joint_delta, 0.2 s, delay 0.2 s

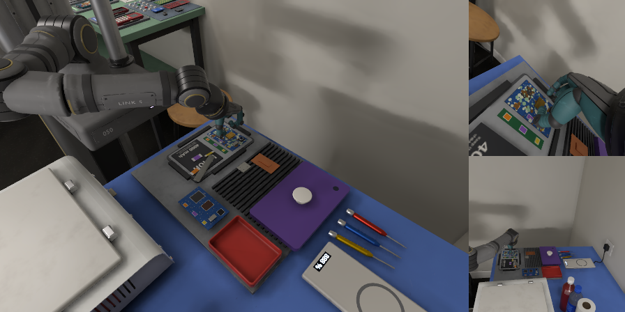R joints 53 84 84 113 -65 50 -37, 420 166 28, 0 0 -100, 5 100 0, 16, tips 14 19 91, 14 60 92, 5 37 63. Torso joints 473. Base. Camera 807 -229 501, -48 51 -71, 75 67 -3

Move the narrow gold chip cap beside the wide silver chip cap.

R499503487501491487503499t500501499i500500500m500500499 B500500500
